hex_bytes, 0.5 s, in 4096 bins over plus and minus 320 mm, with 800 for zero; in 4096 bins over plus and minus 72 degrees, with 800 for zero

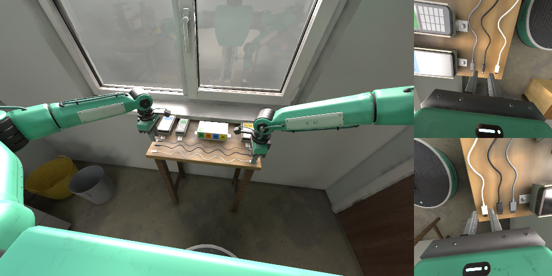R 209 540 398, 1 100 -1, 11 1 99, 27. L -255 516 506, 0 100 0, -20 1 -98, 24. Base. Head 7 46. Camera 1322, 0 72 69, 100 0 0

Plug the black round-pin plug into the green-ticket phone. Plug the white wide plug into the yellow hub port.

7FF7FF80C800800800C167F77FC8798068047B2D1C800800800800800
